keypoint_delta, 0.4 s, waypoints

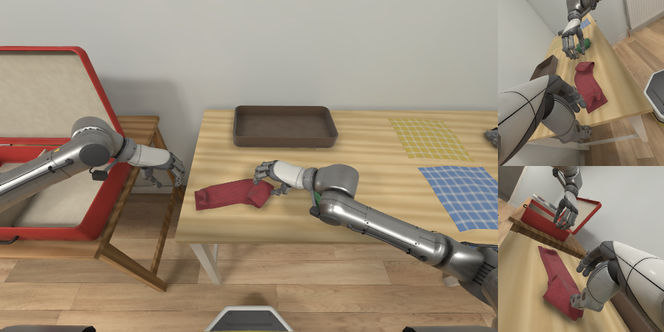R 55 561 382, -38 90 22, -77 -44 45, 46, tips 13 20 134, 25 82 135, 7 82 135, -12 82 132. L -250 533 376, -1 100 0, -96 -1 -27, 36, tips 14 -24 135, 25 -77 136, 6 -77 135, -12 -77 131. Base. Head 0 50. Camera 1467, 0 77 64, 100 0 0

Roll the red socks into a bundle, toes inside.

R512511494478495511484483508t500500500i500500500 L500500500505500501496500499t500501499i500500500m500500500r500500500 B500500500
